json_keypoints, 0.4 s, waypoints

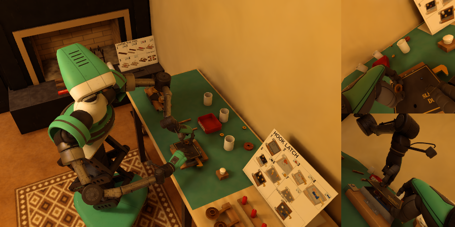R 543 60 78, 25 69 -68, 23 64 73, 20, tips 15 22 125, 15 71 125, 6 43 74, -10 40 66, -21 40 59. L 523 160 81, 5 -2 -100, -64 -77 -1, 17, tips 16 -29 124, 24 -59 125, 8 -64 125, -11 -43 56, -22 -42 51. Base. Camera 899 -960 1389, -29 68 -68, 93 36 -3
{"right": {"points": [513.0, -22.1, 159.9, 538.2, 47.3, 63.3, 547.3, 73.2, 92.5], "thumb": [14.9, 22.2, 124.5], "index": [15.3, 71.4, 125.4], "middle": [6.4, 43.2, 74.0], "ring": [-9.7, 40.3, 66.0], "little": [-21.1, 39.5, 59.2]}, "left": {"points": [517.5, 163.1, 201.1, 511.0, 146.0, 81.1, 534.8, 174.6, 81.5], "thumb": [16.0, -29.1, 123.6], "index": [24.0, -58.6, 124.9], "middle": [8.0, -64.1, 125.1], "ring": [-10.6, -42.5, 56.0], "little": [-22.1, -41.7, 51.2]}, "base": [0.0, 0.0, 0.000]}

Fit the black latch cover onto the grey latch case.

{"right": {"points": [512.1, -21.8, 156.5, 538.3, 47.9, 60.6, 546.8, 72.3, 88.1], "thumb": [14.9, 24.2, 123.5], "index": [15.3, 71.6, 125.3], "middle": [6.4, 43.5, 73.4], "ring": [-9.7, 40.1, 65.1], "little": [-21.7, 39.5, 58.6]}, "left": {"points": [517.1, 163.1, 198.5, 515.2, 151.2, 78.5, 530.1, 169.0, 78.8], "thumb": [17.3, -57.2, 112.5], "index": [21.6, -49.0, 121.3], "middle": [5.8, -46.2, 116.2], "ring": [-10.8, -42.8, 55.7], "little": [-21.6, -41.7, 51.1]}}
